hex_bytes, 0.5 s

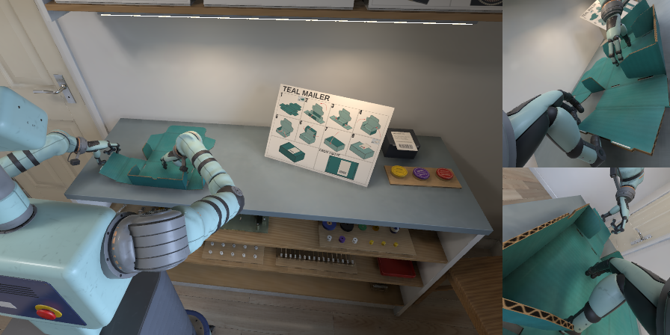R -313 807 804, 3 98 17, -95 -2 30, 81, tips 14 -8 102, 18 84 105, 3 90 105. L -569 774 835, 18 97 14, -72 23 -66, 30, tips 14 -10 91, 13 -69 92, 5 -36 63. Base. Camera 820, -1 71 71, 100 1 0

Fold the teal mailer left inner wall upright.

8008008008008008002798008008008008008008008008007878BF9768008008009FF7D38128018008008008008008008007FC7FF
